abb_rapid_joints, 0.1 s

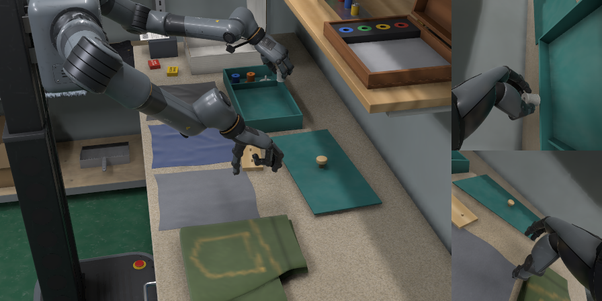R joints 40 106 -81 131 20 -30 84, 468 -348 925, 0 -1 -100, 100 1 0, 80, tips 17 -2 123, 28 95 125, 6 95 125, -13 40 67. L joints 32 43 -37 91 39 -49 -22, 690 222 908, 38 29 -88, -60 80 0, 22, tips 17 -29 123, 25 -67 124, 6 -68 124, -13 -42 57. Torso joints 708. Base. Camera 152 -1648 1805, 15 84 -53, 98 -20 -3
T_ROB_R: MoveAbsJ [39.8,105.6,-81.3,130.8,20.5,-29.9,84.1], vmax, fine, tool0;
T_ROB_R: g_MoveTo 80.2;
T_ROB_R: Set_thumb [16.6,-1.9,123.4];
T_ROB_R: Set_index [28.0,94.7,124.5];
T_ROB_R: Set_middle [5.6,95.0,124.7];
T_ROB_R: Set_ring [-13.1,40.0,66.5];
T_ROB_L: MoveAbsJ [31.5,43.1,-37.2,90.9,38.7,-48.5,-21.6], vmax, fine, tool0;
T_ROB_L: g_MoveTo 22.3;
T_ROB_L: Set_thumb [17.1,-28.7,123.0];
T_ROB_L: Set_index [25.4,-67.3,124.0];
T_ROB_L: Set_middle [5.6,-67.7,123.9];
T_ROB_L: Set_ring [-13.5,-42.1,56.6];
Set_torso [707.8];
Set_base [0.0,0.0,0.0];

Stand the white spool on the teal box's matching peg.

T_ROB_R: MoveAbsJ [39.8,105.6,-81.3,130.9,20.5,-30.0,84.1], vmax, fine, tool0;
T_ROB_R: g_MoveTo 79.8;
T_ROB_R: Set_thumb [16.7,-1.8,123.4];
T_ROB_R: Set_index [27.7,95.0,124.5];
T_ROB_R: Set_middle [5.6,95.2,124.7];
T_ROB_R: Set_ring [-13.1,40.0,66.6];
T_ROB_L: MoveAbsJ [31.1,44.8,-36.7,91.0,41.6,-47.6,-24.1], vmax, fine, tool0;
T_ROB_L: g_MoveTo 7.7;
T_ROB_L: Set_thumb [17.9,-38.6,120.6];
T_ROB_L: Set_index [25.5,-63.4,123.2];
T_ROB_L: Set_middle [5.6,-62.4,122.2];
T_ROB_L: Set_ring [-13.2,-41.3,57.1];
